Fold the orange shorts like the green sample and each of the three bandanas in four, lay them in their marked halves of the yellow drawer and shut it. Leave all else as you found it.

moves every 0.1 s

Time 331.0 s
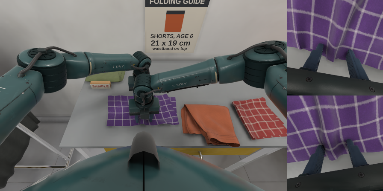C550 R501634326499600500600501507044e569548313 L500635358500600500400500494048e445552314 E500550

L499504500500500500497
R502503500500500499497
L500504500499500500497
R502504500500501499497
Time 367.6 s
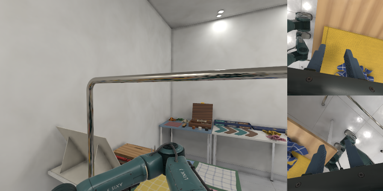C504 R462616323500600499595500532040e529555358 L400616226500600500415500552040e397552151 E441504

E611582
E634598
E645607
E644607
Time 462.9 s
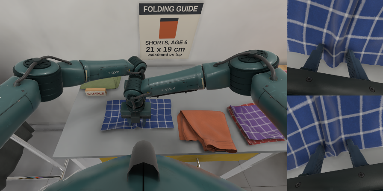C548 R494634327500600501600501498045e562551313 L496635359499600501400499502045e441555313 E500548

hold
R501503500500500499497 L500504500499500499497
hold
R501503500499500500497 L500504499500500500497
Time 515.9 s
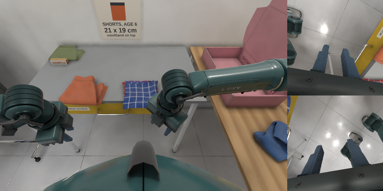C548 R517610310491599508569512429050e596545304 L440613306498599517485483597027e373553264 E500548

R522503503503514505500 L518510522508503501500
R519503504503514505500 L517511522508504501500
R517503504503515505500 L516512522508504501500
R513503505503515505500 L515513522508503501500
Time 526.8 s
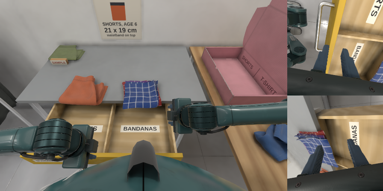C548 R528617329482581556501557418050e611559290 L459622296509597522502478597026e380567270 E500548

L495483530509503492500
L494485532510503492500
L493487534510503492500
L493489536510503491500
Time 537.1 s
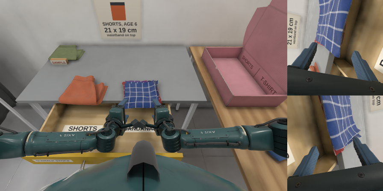C548 R513630348481542589500410543072e595583289 L483631348520541589500591458073e402584283 E500548

R498503513502500500500 L501503512
R498502513 L501503513501500500500
R498502513 L501502513
R499501513 L501501514501500500500
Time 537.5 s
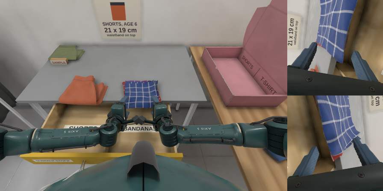C548 R512631353481541589500409541072e592584290 L483632353519540589500591459073e404584285 E500548

R499502513 L501501513
R499502512 L501501512
R499501511 L501501511
R499500509 L501501509
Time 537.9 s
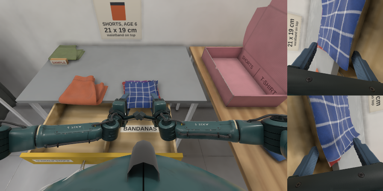C548 R512632358481541589500409541072e591583291 L484632358519540590500591459073e406584286 E500548

R499500507 L500501507
hold
hold
hold
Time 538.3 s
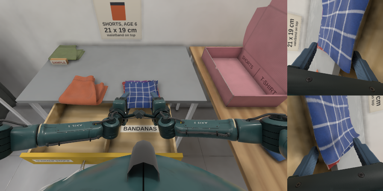C548 R512632360481541589500409541072e590583292 L484633360519540590500591459073e406584287 E500548

R500500500502499500500e500498501 L500500500501500500500
R500500501503499500500 L500500501502500500500
R500500502504500500500 L500500501504500500500
R500501501505500501500 L500500501505500500500
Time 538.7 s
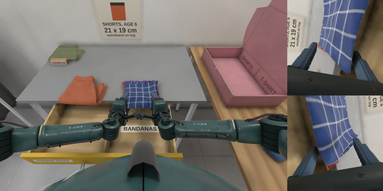C548 R512632360481536591500407537072e590583292 L484633360519536591500593463073e407585286 E500548

R500500502505500500500 L500501501505500500500
R500500502506500500500 L500500502506500500500
R500500502506500500500 L500500502506500500500
R500501501505500500500 L500500501505500500500e503502501
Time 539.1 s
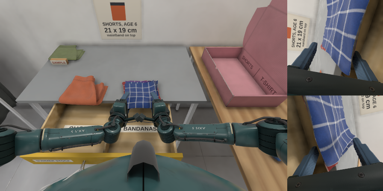C548 R512632361481529594500404529072e589585291 L484633361519529594500596471073e408587285 E500548

R500500501504500500500 L500501501504500500500
R500500501503500500500 L500500501503499500500
hold
hold
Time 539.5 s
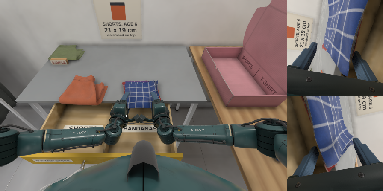C548 R512632362481525595500403526072e588586290 L484633361519525595500597474073e409588285 E500548

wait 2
R500500500500500500497 L500500500500500500497
R500500500500500500496 L500500500500500500496
hold
R500500500500500500497 L500500500500500500497
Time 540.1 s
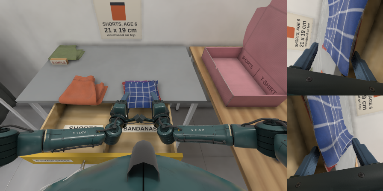C548 R512632362481525595500403526068e588586290 L484633361519525595500597474069e409588285 E500548

hold
R500500500500500500497 L500500500500500500497
hold
R500500500500500500497 L500500500500500500497
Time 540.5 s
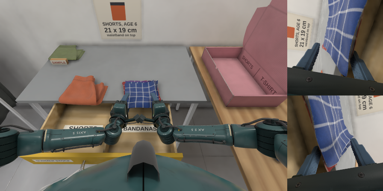C548 R512632362481525595500403526062e588586290 L484633361519525595500597474063e409588285 E500548

hold
R500500500500500500497 L500500500500500500497
hold
R500500500500500500497 L500500500500500500497
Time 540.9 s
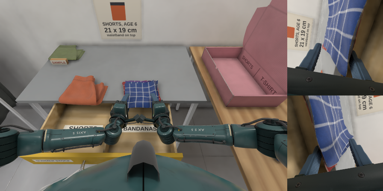C548 R512632362481525595500403526056e588586290 L484633361519525595500597474057e409588285 E500548

hold
R500500500500500500497 L500500500500500500497
hold
R500500500500500500497 L500500500500500500497
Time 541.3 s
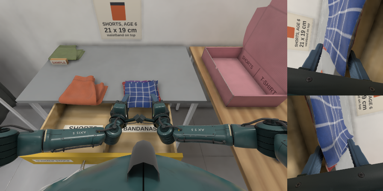C548 R512632362481525595500403526050e588586290 L484633361519525595500597474051e409588285 E500548

hold
R500500500500500500497 L500500500500500500497
hold
R500500500500500500497 L500500500500500500497
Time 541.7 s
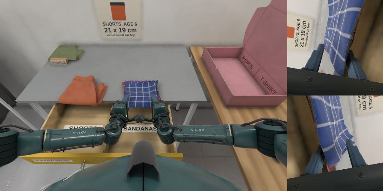C548 R512632362481525595500403526045e588586290 L484633361519525595500597474045e409588285 E500548

hold
R500500500500500500497 L500500500500500500497
hold
R500500500500500500497 L500500500500500500497
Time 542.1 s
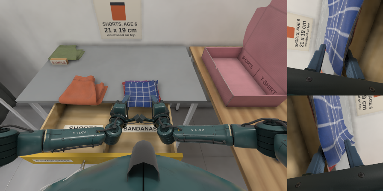C548 R512632361481525595500403526039e588586290 L484633361519525595500597474039e409588285 E500548

hold
R500500500500500500497 L500500501500500500497
hold
R500500500500500500497 L500500500500500500497
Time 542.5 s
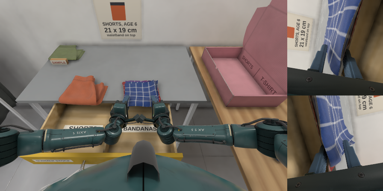C548 R512632361481525595500403526033e588586290 L484633361519525595500597474033e409588285 E500548

hold
R500500500500500500497 L500500500500500500497
hold
R500500500500500500497 L500500500500500500497
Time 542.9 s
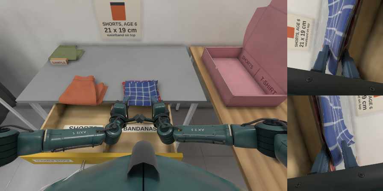C548 R512632361481525595500403526027e588586290 L484633361519525595500597474027e409588285 E500548

hold
R500500500500500500497 L500500500500500500497
hold
R500500500500500500497 L500500500500500500497
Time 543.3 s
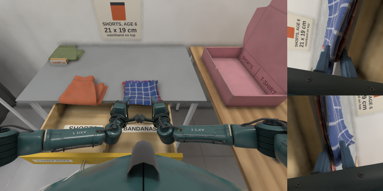C548 R512632361481525595500403526021e588586290 L484633361519525595500597474021e409588285 E500548

hold
R500500500500500500497 L500500500500500500497
hold
R500500500500500500497 L500500500500500500497
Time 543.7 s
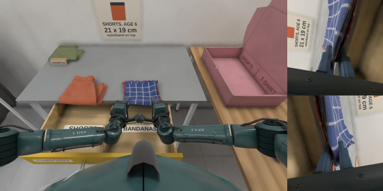C548 R512632361481525595500403526015e588586290 L484633361519525595500597474015e409588285 E500548

hold
R500500500500500500497 L500500500500500500497
hold
R500500500500500500497 L500500500500500500497
